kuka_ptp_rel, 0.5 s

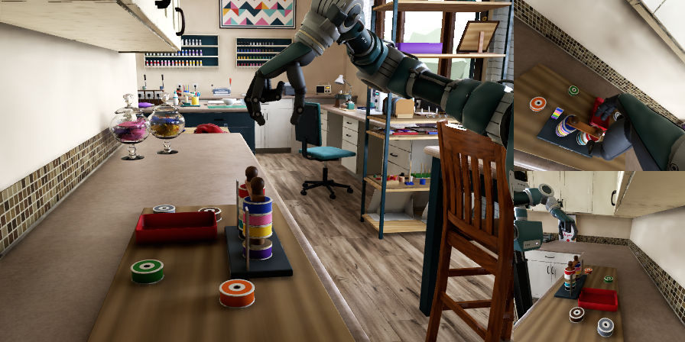R joints 111 42 -79 111 -97 88 -123, 508 -56 284, 0 0 -100, 98 22 0, 46, tips 15 16 124, 24 76 126, 6 78 125, -10 40 66, -22 39 60. Torso joints 685. Base. Camera 373 745 366, 21 -95 -22, -98 -21 0

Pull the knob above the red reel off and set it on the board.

PTP_REL {A1 -5.95, A2 9.80, A3 1.16, A4 -3.62, A5 0.98, A6 -6.92, A7 -18.98}
GRIP(41.5)
SET_thumb({thumb_x 0.0, thumb_y 1.1, thumb_z 0.0})
SET_index({index_x 0.0, index_y -0.4, index_z 0.0})
SET_middle({middle_x 0.0, middle_y -0.4, middle_z 0.0})
SET_ring({ring_x 0.1, ring_y -0.3, ring_z 0.5})
SET_little({little_x 0.8, little_y 0.0, little_z 0.1})
